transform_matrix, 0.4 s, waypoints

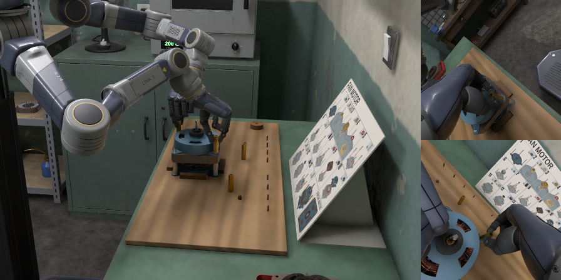R 546 -54 128, 1 0 -100, 97 22 1, 0, tips 15 37 124, 16 58 125, 6 45 63, -10 43 56, -22 42 51. L 432 51 128, 0 0 -100, 30 95 0, 0, tips 16 -36 124, 16 -57 125, 6 -45 63, -10 -43 56, -22 -42 51. Base. Camera 635 -1278 643, -8 92 -39, 100 9 2
right matrix: -0.224 0.974 0.008 0.546 0.974 0.224 -0.003 -0.054 -0.004 0.007 -1.000 0.128; gripper: 0.000; thumb: 0.015 0.037 0.124; index: 0.016 0.058 0.125; middle: 0.006 0.045 0.063; ring: -0.010 0.043 0.056; little: -0.022 0.042 0.051
left matrix: -0.954 0.299 0.005 0.432 0.299 0.954 -0.002 0.051 -0.005 -0.001 -1.000 0.128; gripper: 0.000; thumb: 0.016 -0.036 0.124; index: 0.016 -0.057 0.125; middle: 0.006 -0.045 0.063; ring: -0.010 -0.043 0.056; little: -0.022 -0.042 0.051
base: 0.000 0.000 0.000

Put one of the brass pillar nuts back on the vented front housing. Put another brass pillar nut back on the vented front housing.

right matrix: -0.257 0.966 0.000 0.546 0.966 0.257 -0.001 -0.055 -0.001 -0.001 -1.000 0.128; gripper: 0.004; thumb: 0.015 0.033 0.124; index: 0.016 0.062 0.125; ring: -0.010 0.042 0.056
left matrix: -0.966 0.259 0.003 0.431 0.259 0.966 -0.003 0.051 -0.004 -0.002 -1.000 0.128; gripper: 0.005; thumb: 0.017 -0.032 0.124; index: 0.016 -0.061 0.125; ring: -0.011 -0.042 0.056; little: -0.021 -0.041 0.052
